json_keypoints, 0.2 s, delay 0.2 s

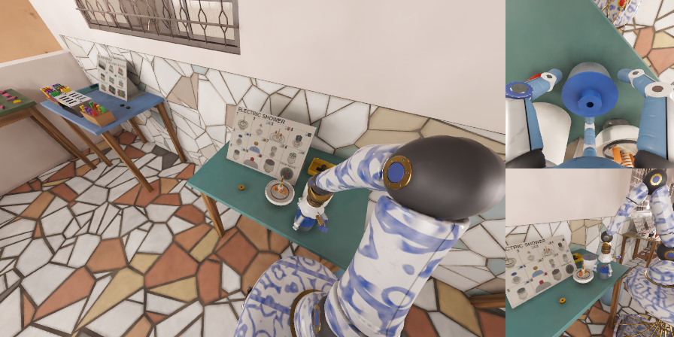R 380 71 856, 0 0 -100, 0 100 0, 93, tips 0 -54 146, 47 27 146, -47 27 146. Base. Camera 14 177 1528, 63 22 -75, 33 -94 0
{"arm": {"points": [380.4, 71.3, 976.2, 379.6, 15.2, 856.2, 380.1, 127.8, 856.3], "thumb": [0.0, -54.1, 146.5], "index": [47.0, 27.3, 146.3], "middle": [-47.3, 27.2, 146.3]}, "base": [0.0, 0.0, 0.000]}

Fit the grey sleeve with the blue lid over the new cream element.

{"arm": {"points": [380.4, 71.4, 976.3, 379.7, 23.3, 856.2, 380.1, 119.7, 856.3], "thumb": [0.0, -46.5, 146.5], "index": [40.7, 23.2, 146.3], "middle": [-39.2, 22.4, 146.3]}}
